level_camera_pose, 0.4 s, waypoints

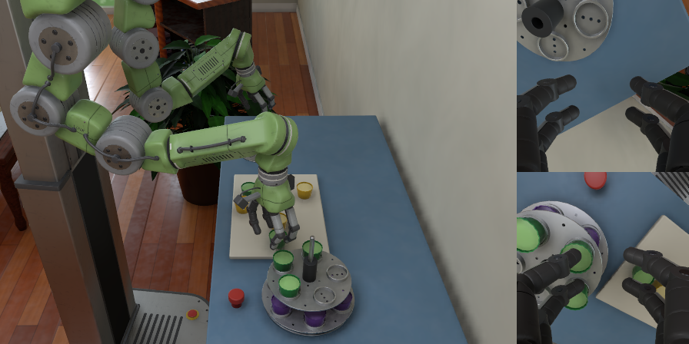R 31 766 850, 1 100 -1, -58 1 82, 42, tips 18 -29 146, 18 29 146, -18 29 146, -18 -29 146. L 1 808 1517, 24 94 24, -71 0 70, 54, tips 19 35 147, 18 -35 147, -18 -34 147, -18 34 147. Base. Camera 919, 0 58 82, 100 0 0
R508692462501600499442501582042t500500500i500500500m500500500r500500500 L500702629524594524429500570054t500500500i500500500m500500500r500500500 B500500500

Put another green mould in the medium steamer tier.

R512712491500600500413500550042 L500702629524594524429500570053
